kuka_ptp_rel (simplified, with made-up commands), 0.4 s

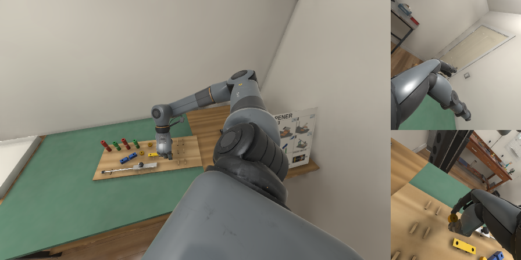R joints 40 84 -68 96 -61 71 63, 396 -286 904, 5 -5 -100, -57 82 -6, 10, tips 16 26 123, 25 61 125, 6 44 64, -13 42 57. L joints -46 80 69 136 -122 33 -40, 487 277 1347, 74 -67 -2, -66 -74 11, 96, tips 17 13 122, 29 -106 123, 6 -107 125, -18 -107 121. Torso joints 722. Base. Head -57 48. Camera 94 -66 1476, 37 -56 -74, -83 -55 0

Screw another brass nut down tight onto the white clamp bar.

R: PTP_REL {A1 0.02, A2 12.45, A3 1.51, A4 10.56, A5 -6.98, A6 2.20, A7 -6.62}
R: GRIP(0.0)
L: PTP_REL {A1 -0.01, A2 0.03, A3 -0.06, A4 -0.08, A5 -0.01, A6 -0.07, A7 -0.01}
